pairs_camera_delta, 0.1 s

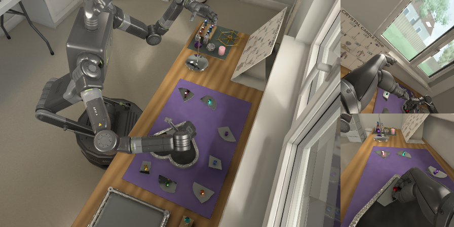R 45 82 1345, -35 20 92, 72 -56 40, 3, tips 16 34 125, 16 60 125, 7 44 65, -10 43 57, -21 41 52. L 164 -465 1371, -5 85 -52, -100 -2 7, 96, tips 15 12 123, 21 -106 124, 4 -106 125, -13 -107 122, -28 -104 102. Base. Camera 1193, 1 -57 -82

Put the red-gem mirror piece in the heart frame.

R: position x=+1 y=-2 z=+3 grip=-3 thumb thumb_x=+1 thumb_y=+7 thumb_z=-2 index index_x=+1 index_y=-7 index_z=-2 middle middle_x=+0 middle_y=+1 middle_z=+0 ring ring_x=+0 ring_y=+0 ring_z=+0 little little_x=+0 little_y=+0 little_z=-1 | L: position x=+0 y=+0 z=+0 | base forward=+0 left=+0 turn_left=+0.0
